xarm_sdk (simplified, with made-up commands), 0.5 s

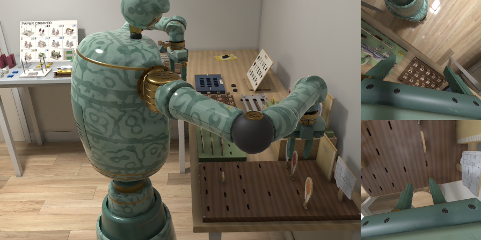R 428 -426 160, 0 1 -100, 91 -42 -1, 36. L 319 222 220, 0 0 -100, 0 100 0, 110. Base. Camera -249 -1078 748, 36 81 -47, 91 -42 -2
right.set_servo_cartesian([427.8, -425.7, 160.5, -179.5, -0.6, 65.4])
right.set_gripper_position(281)
left.set_servo_cartesian([319.5, 221.7, 220.5, -180.0, 0.0, -180.0])
left.set_gripper_position(850)
base.move(0.0, 0.0, 0.0)

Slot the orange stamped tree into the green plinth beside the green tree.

right.set_servo_cartesian([426.8, -491.7, 104.9, -179.8, 0.0, 65.4])
base.move(-0.1, 0.1, 0.0)
